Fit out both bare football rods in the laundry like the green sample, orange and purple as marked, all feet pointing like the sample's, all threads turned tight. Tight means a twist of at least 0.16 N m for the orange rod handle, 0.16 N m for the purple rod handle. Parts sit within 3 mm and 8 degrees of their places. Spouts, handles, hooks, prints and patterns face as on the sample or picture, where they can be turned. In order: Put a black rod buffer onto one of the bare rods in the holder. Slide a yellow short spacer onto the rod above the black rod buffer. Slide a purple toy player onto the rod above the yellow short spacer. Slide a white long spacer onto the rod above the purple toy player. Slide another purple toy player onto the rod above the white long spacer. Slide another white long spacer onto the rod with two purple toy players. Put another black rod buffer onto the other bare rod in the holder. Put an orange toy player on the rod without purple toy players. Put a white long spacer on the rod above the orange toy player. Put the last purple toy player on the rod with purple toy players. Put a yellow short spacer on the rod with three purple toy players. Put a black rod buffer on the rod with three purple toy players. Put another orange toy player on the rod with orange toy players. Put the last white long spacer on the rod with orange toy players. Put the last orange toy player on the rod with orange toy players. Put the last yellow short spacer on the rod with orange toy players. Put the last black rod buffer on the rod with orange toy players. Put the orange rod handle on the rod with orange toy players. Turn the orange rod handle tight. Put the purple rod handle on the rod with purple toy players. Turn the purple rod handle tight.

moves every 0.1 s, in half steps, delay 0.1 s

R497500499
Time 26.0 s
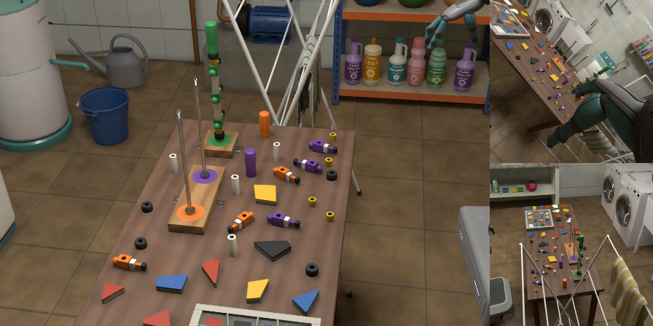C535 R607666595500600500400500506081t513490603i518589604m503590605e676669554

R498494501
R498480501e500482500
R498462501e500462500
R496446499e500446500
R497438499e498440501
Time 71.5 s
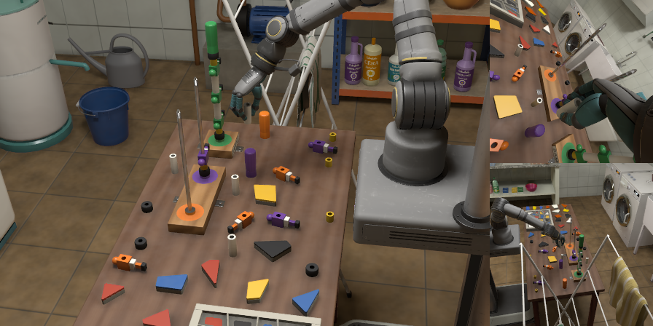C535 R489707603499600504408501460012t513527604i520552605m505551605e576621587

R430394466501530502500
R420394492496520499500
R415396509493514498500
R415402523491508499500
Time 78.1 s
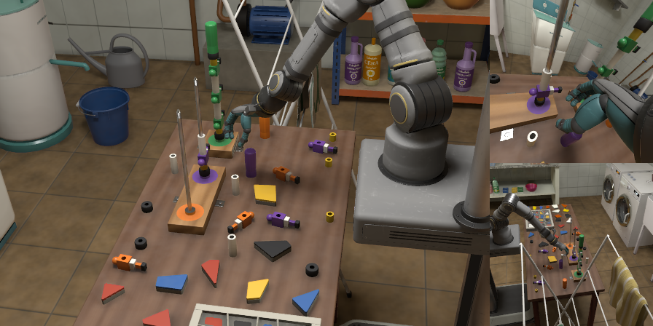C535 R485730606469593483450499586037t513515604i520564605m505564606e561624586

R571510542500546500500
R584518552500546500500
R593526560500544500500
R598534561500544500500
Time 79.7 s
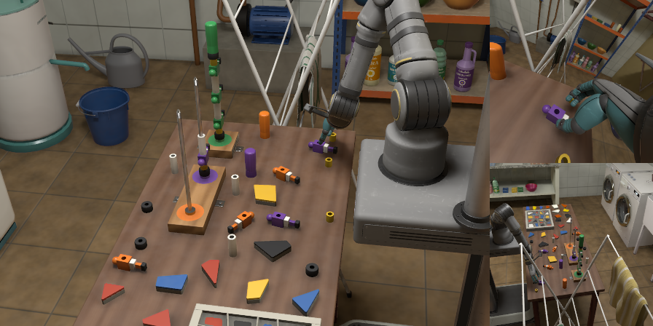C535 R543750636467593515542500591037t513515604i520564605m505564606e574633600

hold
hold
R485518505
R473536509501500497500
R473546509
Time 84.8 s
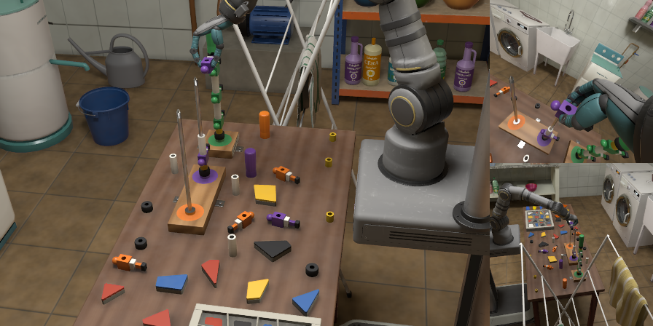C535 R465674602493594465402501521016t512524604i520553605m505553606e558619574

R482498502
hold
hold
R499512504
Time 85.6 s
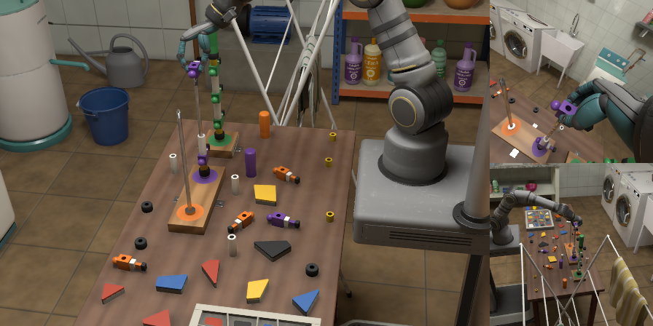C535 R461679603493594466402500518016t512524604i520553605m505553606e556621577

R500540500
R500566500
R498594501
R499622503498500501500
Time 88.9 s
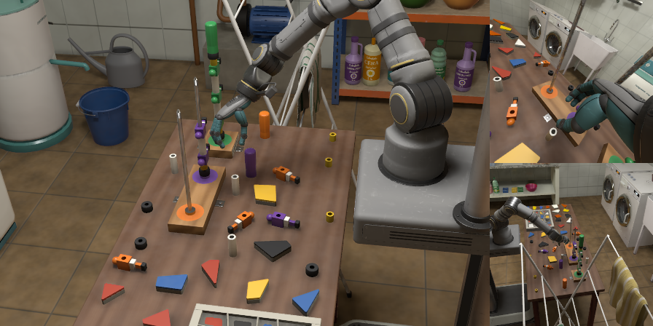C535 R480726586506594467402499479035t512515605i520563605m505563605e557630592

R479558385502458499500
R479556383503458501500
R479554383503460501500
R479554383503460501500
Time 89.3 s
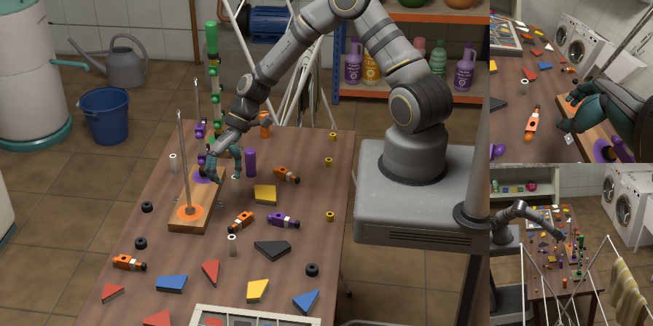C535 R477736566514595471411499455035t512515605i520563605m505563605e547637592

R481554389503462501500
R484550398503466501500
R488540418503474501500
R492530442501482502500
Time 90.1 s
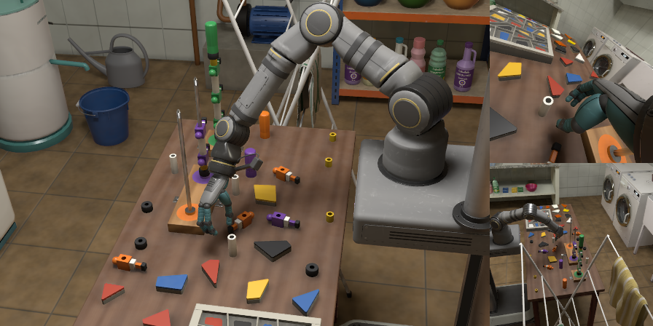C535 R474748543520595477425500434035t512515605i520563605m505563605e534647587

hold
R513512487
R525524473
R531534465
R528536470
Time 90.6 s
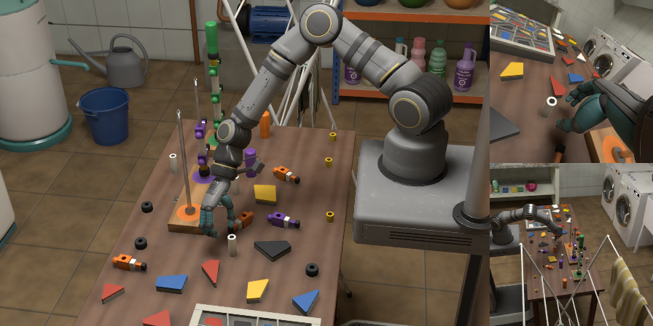C535 R476750540520595477425500434035t512515605i520563605m505563605e534649588

R520534479500498500500
R513528487
R504516494
hold
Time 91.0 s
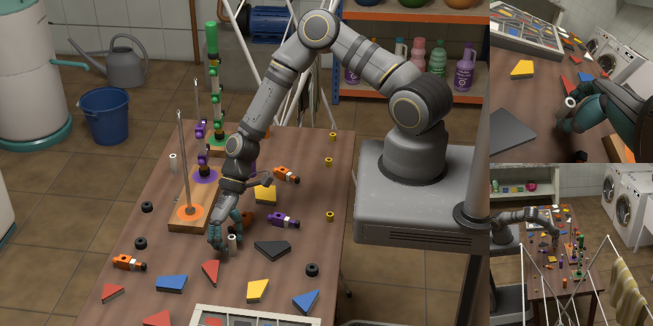C535 R480756536520595477425500433035t512515605i520563605m505563605e533652589

R500502500
hold
hold
Rt501504500i500497500m500498500
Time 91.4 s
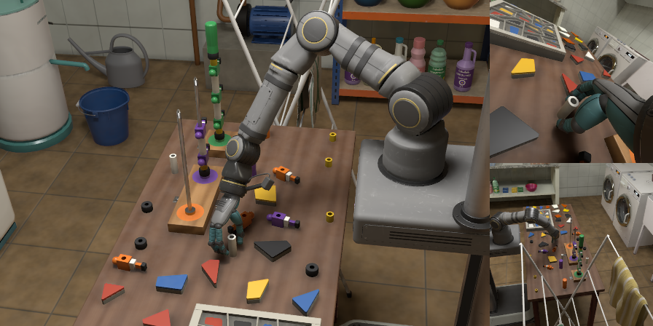C535 R480757536520595477426500433035t512515605i520563605m505563605e533653589

R500498500500502500500t501509500i500492500m500492500
Rt500513500i500488500m500489500
Rt500512500i500488500m500489500
Rt500502500i500499500m500499500
Rt501505498i499498499m500498499
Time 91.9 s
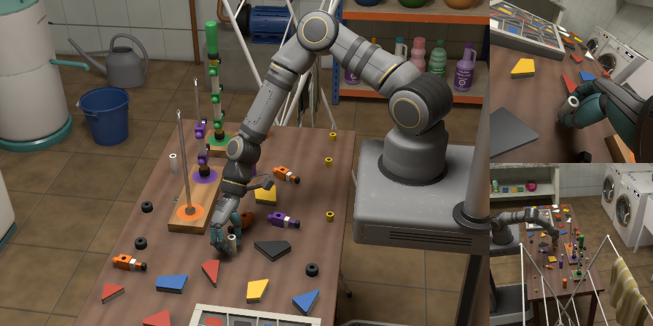C535 R480757536520595477425500434014t512526605i521552606m505552605e533653589

Rt501509496i499496498m500497498
R501496502t501510496i499494498
R499476504500502500500t501509497i499494498
R498450513502504499500t501506499
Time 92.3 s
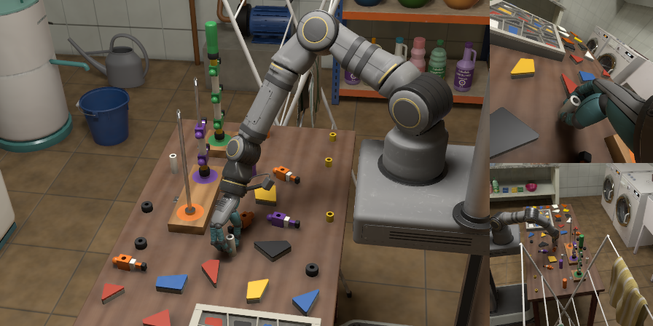C535 R480756536520595477425500434012t513528603i520553605m505553604e533652589

R495422531505514503500t501504499i499496499
R494406552506522504500
R488404573508532506500t501506498
R485408585510538505500t501508498i499495499
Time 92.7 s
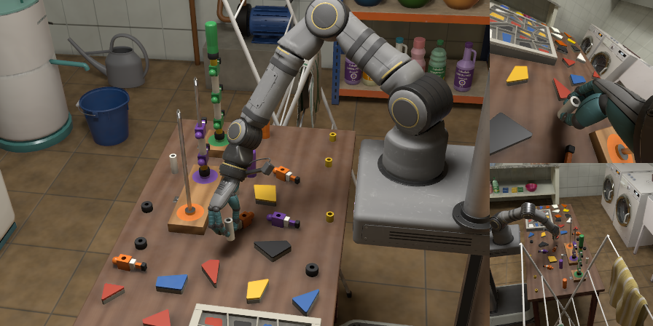C535 R479743542516596478419500441013t513527604i520552605m505552604e542638588

R478412589510542505500t501509498
R475412586510542505500t501507498
R472408583510542505500t501506499i499496499
R472402574509542503500t501505499m500498500
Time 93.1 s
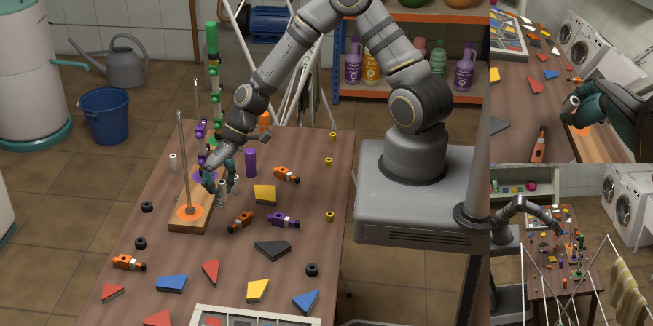C535 R475727558507598481407500464012t513527604i520552605m505552604e552626582

R477394566509544501500
R482388561507542502500
R486386559504538501500
R486388566503532501500
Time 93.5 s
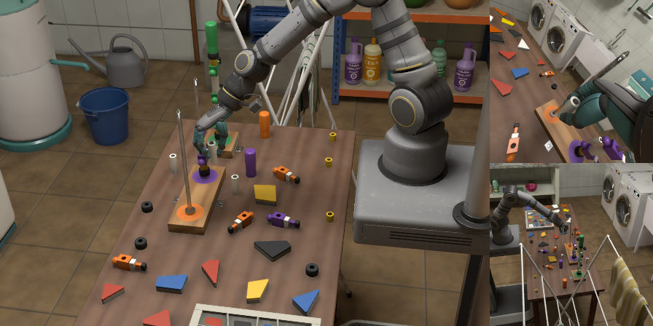C535 R471711569502599485401500486013t512527604i520552605m505552605e557618572

R484394573500524500500
R482400580500518500500
R478406587497512499500
R475410590496508499500
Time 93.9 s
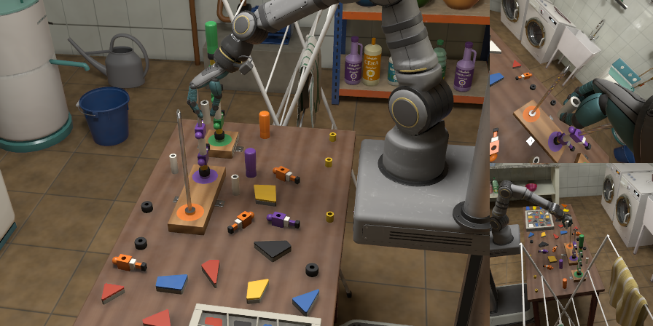C535 R467689583499599485400500504013t512527604i520552605m505552605e562615566

R475418590
R475428586496502501500
R479444570
R485460551498500501500
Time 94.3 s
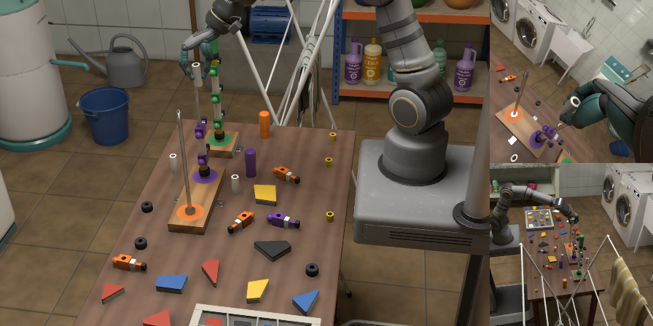C535 R463675598499598482400500506013t512527604i520552605m505552605e558618572

R490478528
hold
R499498503
hold
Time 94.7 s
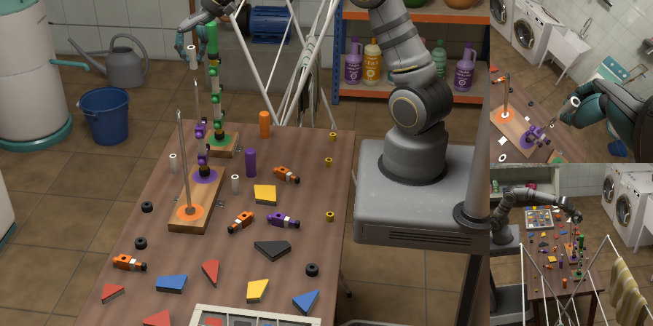C535 R461671603499598482400500506013t512527604i520552605m505552605e556620574

hold
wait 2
R500516500494500500500
R501532502490500501500
R501540502490500501500
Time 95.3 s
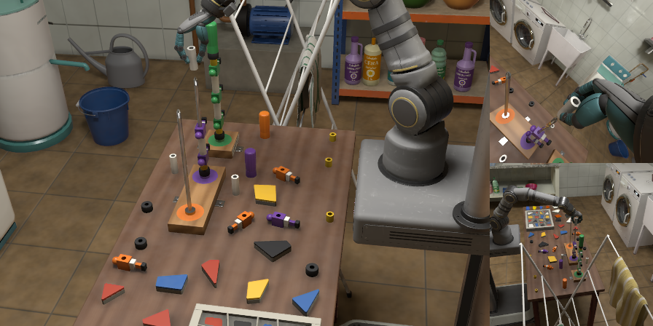C535 R461673603499598479400500506013t512527604i520552605m505552605e556620575

R499536503494500500500
R500532500
R500534500497500499500
R501550502494500502500
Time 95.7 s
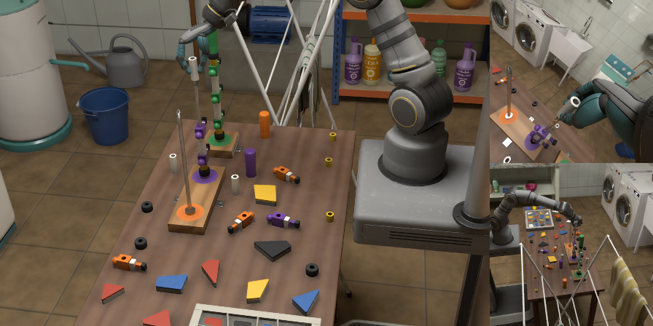C535 R461680603499597476400500506013t512527604i520552605m505552605e555621577

R501570504488500502500
R501596504482500502500
R499610504479500500500
R499612503485500501500
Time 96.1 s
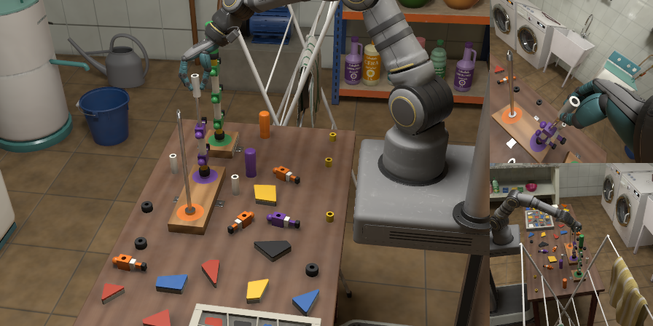C535 R462695603498594467400500506013t512527604i520552605m505552605e553626583

R500602500
R500578500498500501500
R500554500
R500528500
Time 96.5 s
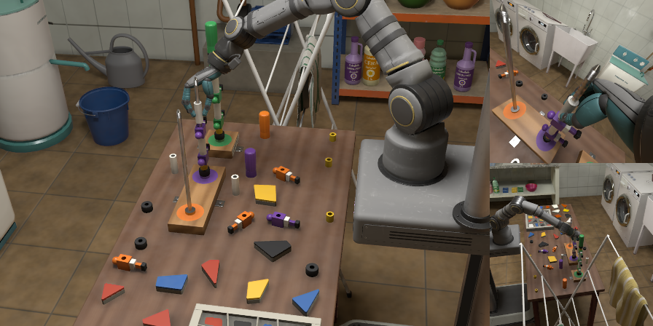C535 R461710603498593464400500506013t512527604i520552605m505552605e550632589

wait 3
Rt500503499i500498499
R500502500t500499500i500499500m500499500
R499502503i500501500m500501500
R500498506t500499500i500502500m500502500
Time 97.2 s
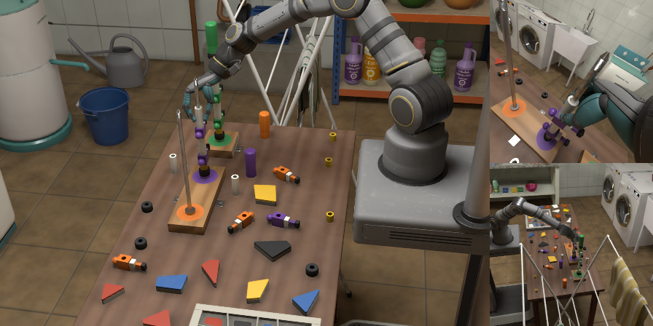C535 R462712603498593464400500506014t512525604i520552605m505552605e550632589

R502492518t500498500i500503500m500503500
R505484530t500497500i500503500m500504500
R521486537500496500500t500492500i500509500m500509500
R543494536500492500500t500488500i500512500m500512500
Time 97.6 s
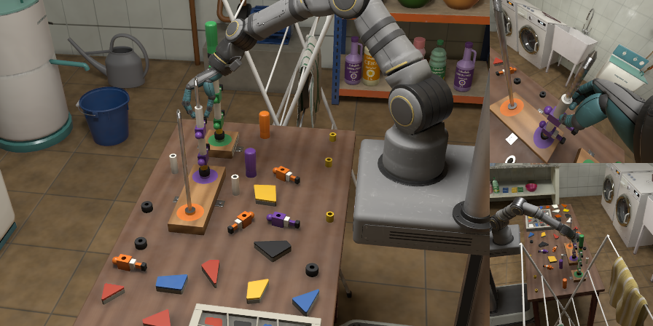C535 R463710607498593464400500506022t512522604i520557605m505557605e551633590

R572514521500484500500
R596530498502476499500
R603542467502468499500
R599546443502464499500
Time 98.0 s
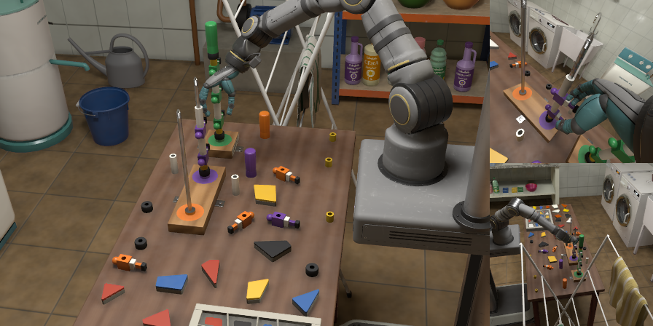C535 R475713609502594465400500495041t512513604i520567605m506566605e556631592

R585544418502460499500
R571540401502458499500
R559536390503456501500
R549534385503456501500
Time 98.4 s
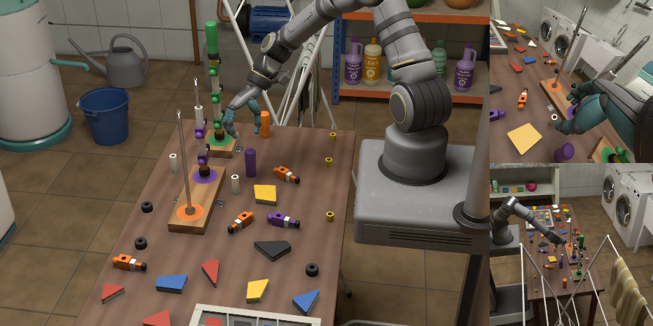C535 R491721595509594468404500472042t512512604i520567605m505567605e562628591

R544534385502456499500
R544536383502456499500
R544540385500456500500
R547542386500458500500
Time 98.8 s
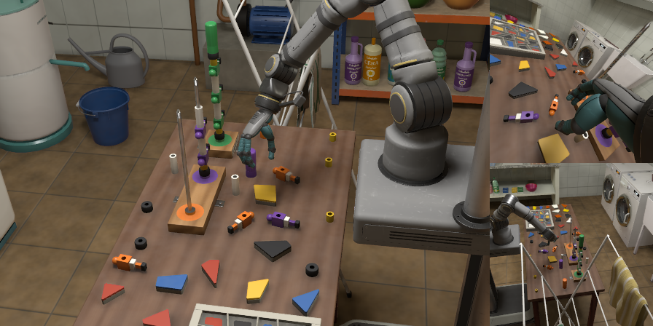C535 R500728572518595474417500444042t512512604i520567605m505567605e562626589

R546546388500458500500
R548550390500458500500
R547552392500458500500
R545554393500460500500
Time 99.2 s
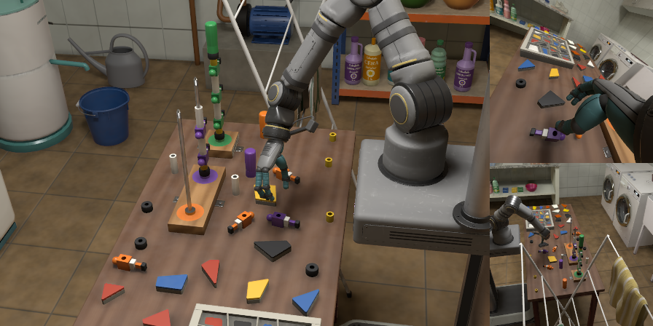C535 R509737552524595479434500425042t512512604i520567605m505567605e557629590

R543554392500460500500
R537552389500460500500
R532550393501462502500
R528546398501464502500
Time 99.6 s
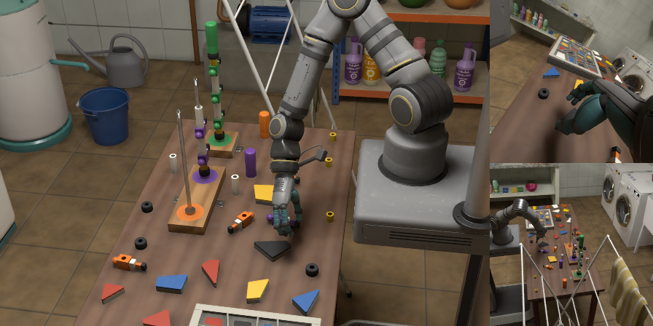C535 R516747533528595486455500411042t512512604i520567605m505567605e545637590

R520536418501472502500
R514526439500480500500
R507514468500488500500
hold
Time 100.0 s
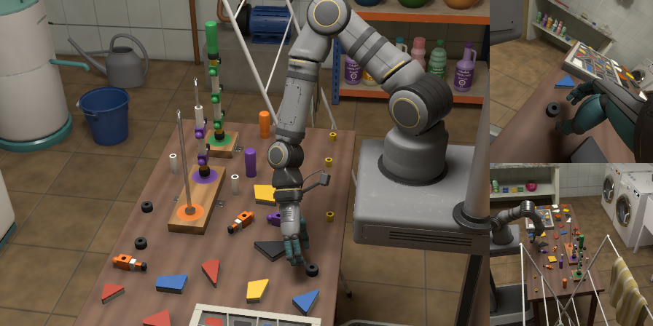C535 R520752521529595490468500405042t512512604i520567605m505567605e536642585

R499500498
R500498500
hold
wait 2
R511514496
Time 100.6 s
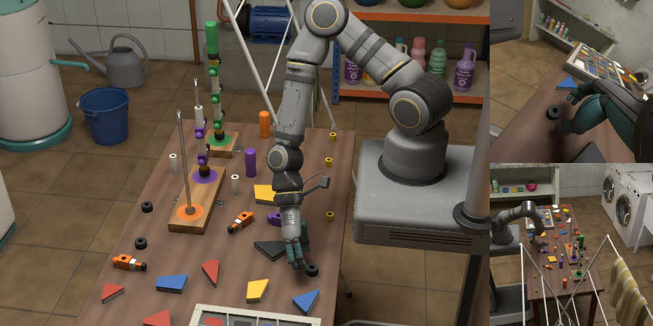C535 R520752521529595491469500405042t512512604i520567605m505567605e536642585

R522530491
R525538492
R515532495498498501500
R506520498
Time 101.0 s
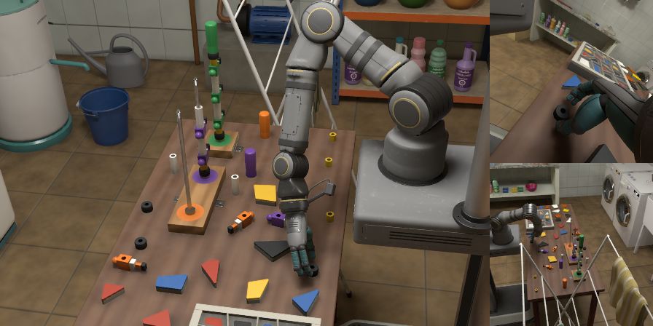C535 R523758519529595490469500405042t512512604i520567605m505567605e534648587

hold
hold
hold
R501498502500502500500t500504500i500497500m500498501
Rt500509500i500491500m500492501
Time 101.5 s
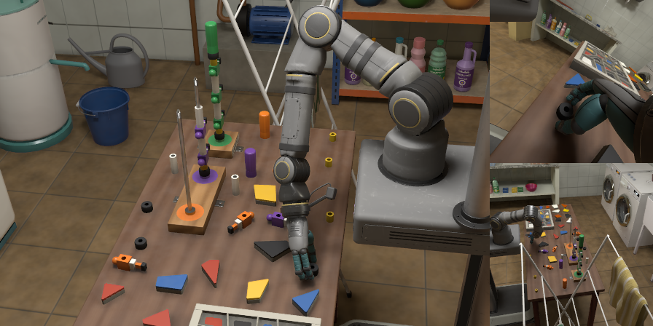C535 R523759519529595490470499405042t512512604i520566605m505566605e534650588

Rt500513500i500488500m500488500
Rt500512500i500488500m500488500
R498500501t501503499i500498499m500498499
Rt501506499i499497499m500498499
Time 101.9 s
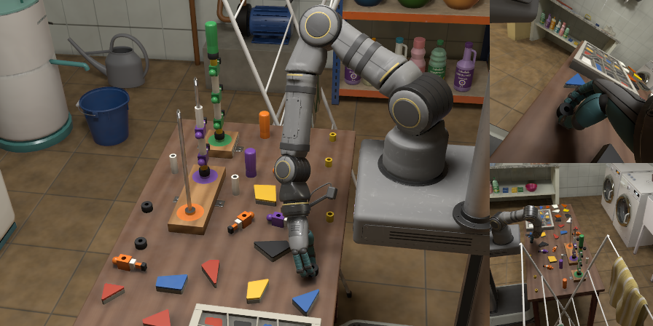C535 R523759519529595490469499405022t512522605i520556606m506556606e534649588

Rt501510497i499496498m500497498
R500496500
R497476503500502500500t501510497i499493498m500495498
R490452508500506500500i499493499
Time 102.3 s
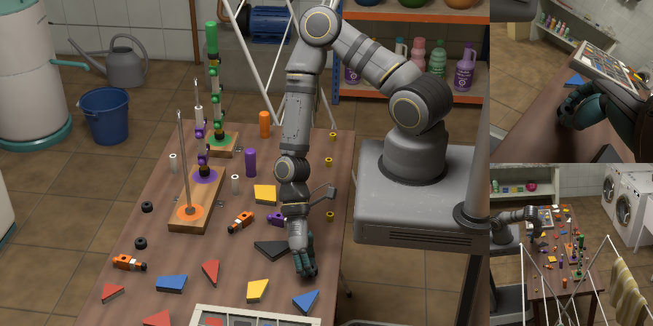C535 R523758519529595490469499405020t513524604i520557605m506556605e534649588

R475424519500512500500e544424486
R458408533501520502500
R441404544501530502500
R431408552501536504500
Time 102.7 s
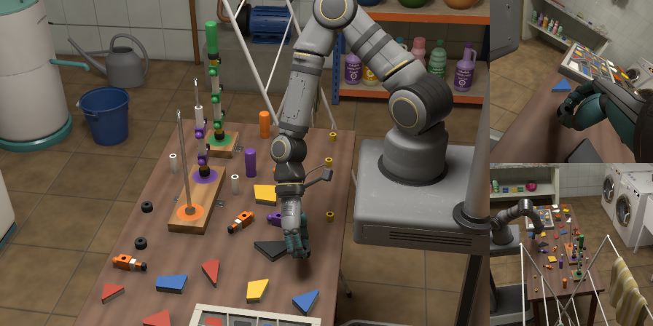C535 R517743524527595487459499409020t512523604i520556606m506556605e544635586

R423412554503540503500
R422414557503542503500
R423412554503542503500
R425410554504544505500
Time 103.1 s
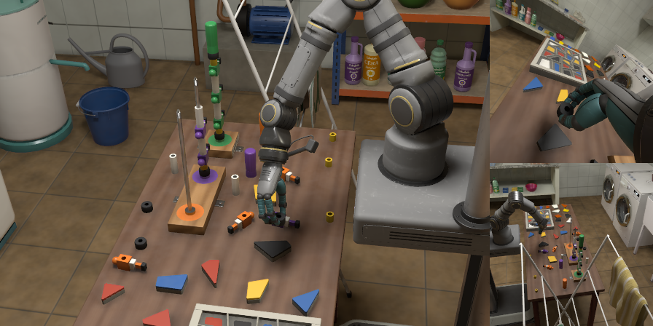C535 R503728533521596483437500422020t512523604i520556606m506556605e555623580

R428406551504544505500
R430404550504544505500
R432404549503542503500
R432404549503542503500
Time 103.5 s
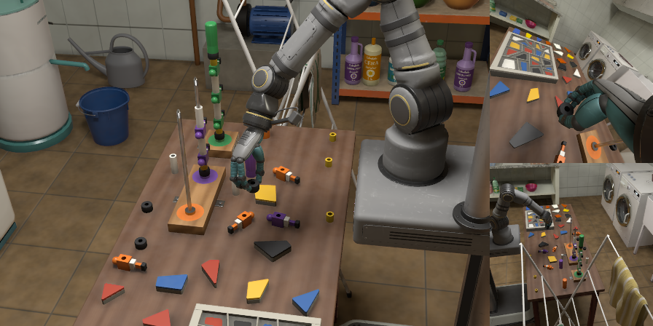C535 R490711542514597481419500442020t512523604i520556606m506556605e563616570

R430406550505542503500
R430406550505542503500
R428408551503542501500
R427412553503542501500
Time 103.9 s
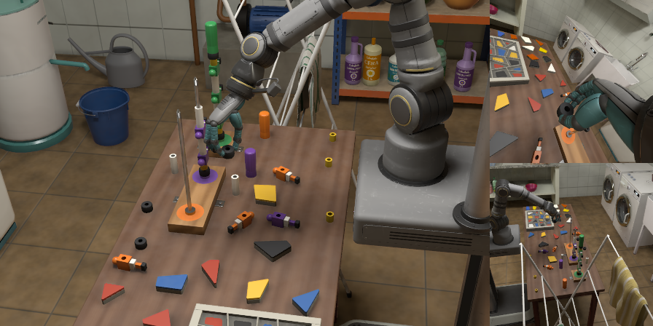C535 R478694551507598481407500464020t512523604i520556606m506556605e566613563

R424416556503544501500
R421420560503544501500
R421426560501542502500
R426436556500538500500
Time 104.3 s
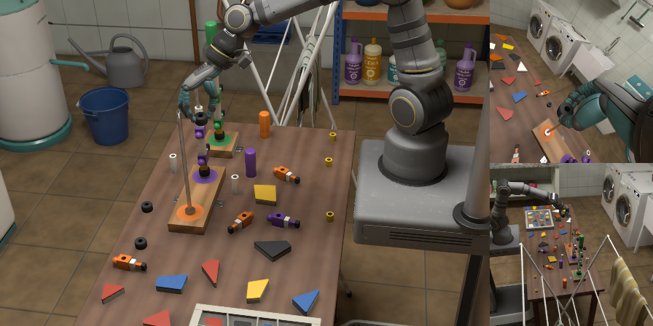C535 R464679561502598481401500490020t512523604i520556606m506556605e563614564

R439452545500532500500
R456466533500524500500
R475482519501514502500
hold
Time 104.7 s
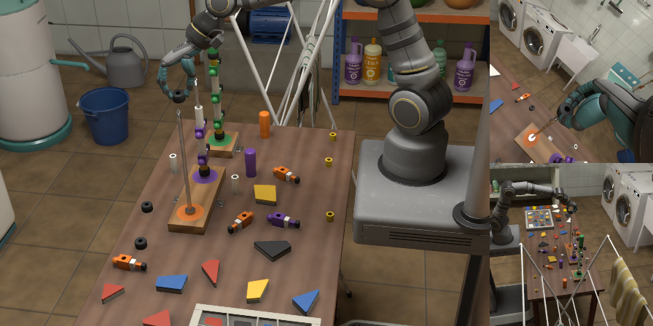C535 R455672567499598481400500506020t512523604i520556606m506556605e558616565

hold
hold
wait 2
R501512502492500501500
R501526502485500501500
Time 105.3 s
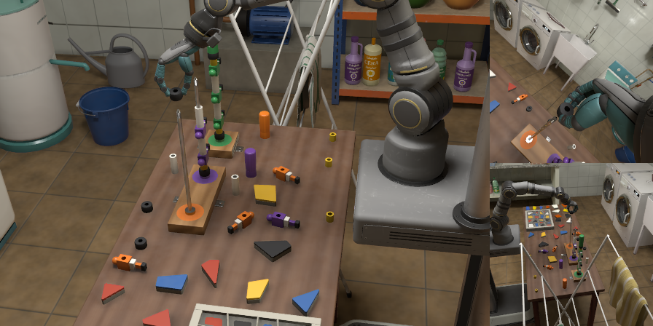C535 R454672567498598481400500507020t512523604i520556606m506556605e558616566

R501534504482500502500
R501534502484500501500
R501530502487500500500
R500528500t500510498m499496500
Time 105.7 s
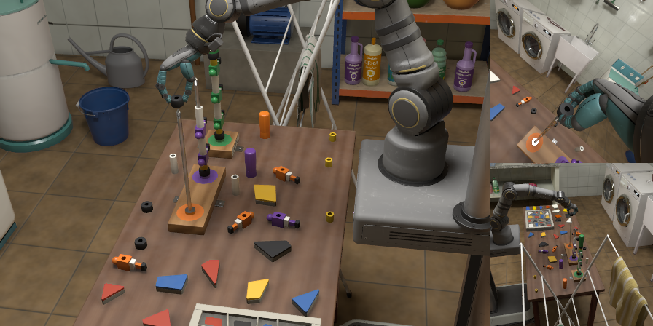C535 R454678567498596471400500507020t512523604i520556606m506556605e557618569

R500530500
R501538502
R501560502496500501500
R501586502492500501500
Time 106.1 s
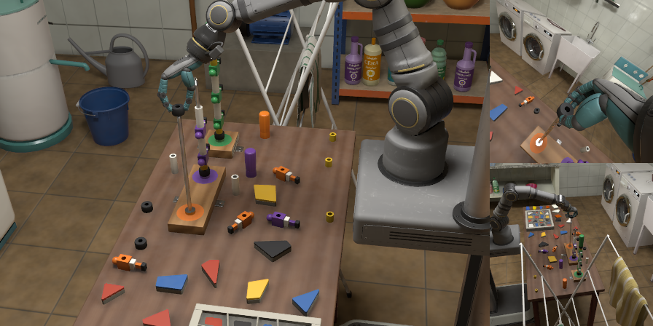C535 R454684567498595469400500506020t511523604i520556606m505556606e555619571

R501608502490500501500
R501620502
R501624502
R501626502
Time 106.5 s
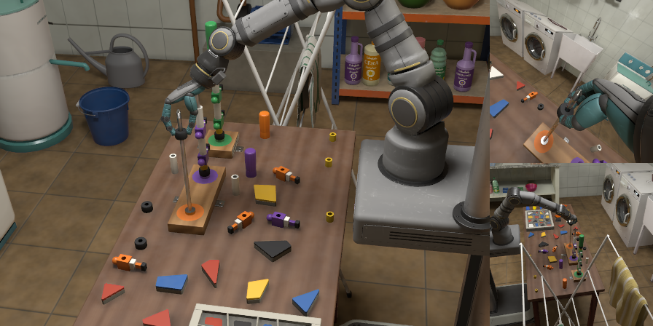C535 R454703567498593464400500506020t511523604i520556606m505556606e550625579

R501626502
R501626502
R501626502
R501624502
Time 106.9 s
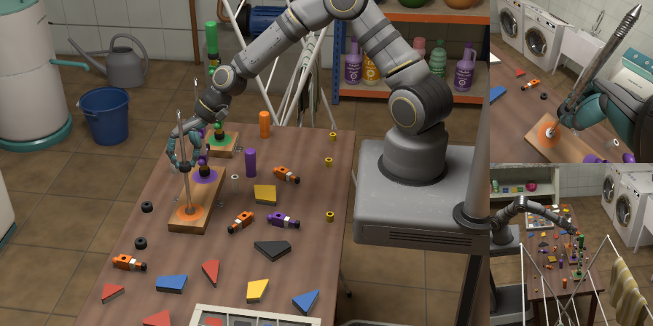C535 R455726567498593464400500506020t511523604i520556606m505556606e543637588

R499614503
R501598502
R501572502
R501548502
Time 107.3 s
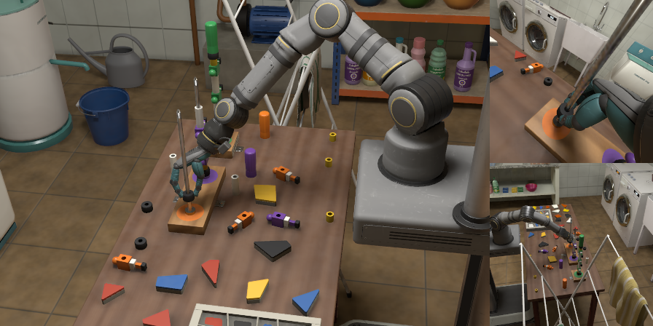C535 R455745567498593464400500506020t511523604i520556606m505555606e539651594

R499524503t502510497m500496498
R501510502
hold
R500500500
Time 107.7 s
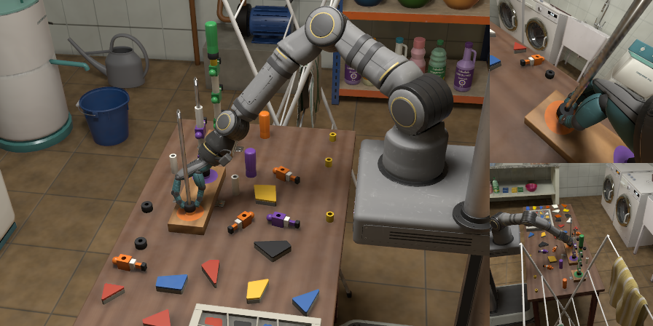C535 R454750568498593465400500506020t512523604i520556606m505555605e538654595

R500500500
Rt501507498i499495498m500498499
Rt500503500i500498500m500499500
R501502502t500499500i500501500m500501500
R499500504t500499500i500501500m500501500
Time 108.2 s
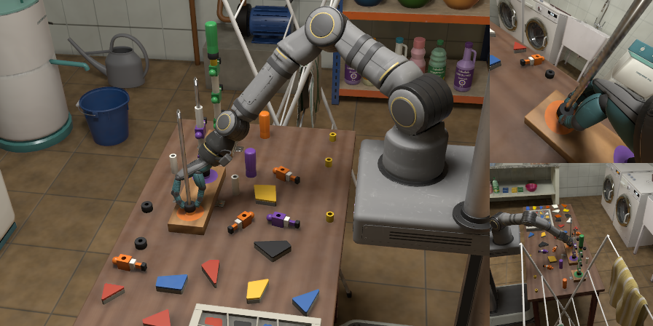C535 R454750568498593465400500506021t512522604i520556606m505556605e538653595

R501498508t500498500i500502500m500502500
R502492518t500498500i500503500m500503500
R505482530500498500500t500494500i500507500m500506500
R524474541500492500500t500495500i500505500
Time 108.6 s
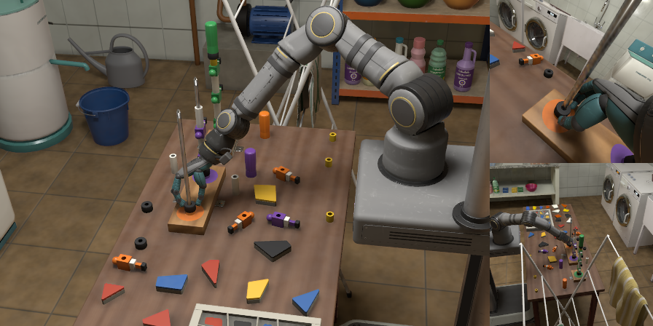C535 R455750570498593465400500506026t513520604i520559606m505558605e538653596

R549468547500482500500
R581470547500472500500
R604474542500462500500
R615480538502458499500
